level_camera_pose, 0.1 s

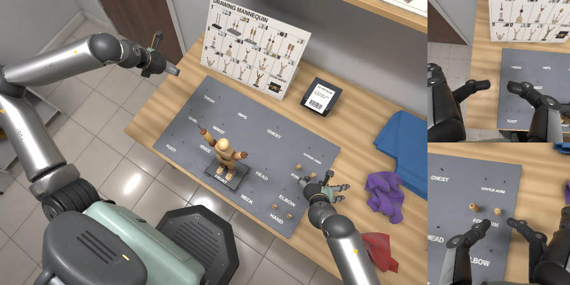R 284 962 171, 20 81 55, 94 0 -34, 28, tips 0 -24 145, 23 102 129, 0 22 147, -23 102 129. L -228 785 564, 28 87 41, 83 0 -56, 26, tips 0 23 129, 23 -100 132, 0 -21 131, -23 -103 129. Base. Camera 1049, -8 94 32, 100 9 0
R571741293520581555594500466028t500500500i500500500m500500500r500500500 L443696391528587541583500444026t500500500i500500500m500500500r500500500 B500500500

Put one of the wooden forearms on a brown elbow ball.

R571742294519580556594500467028t500501499 L443696391528587541583500444027i500496496
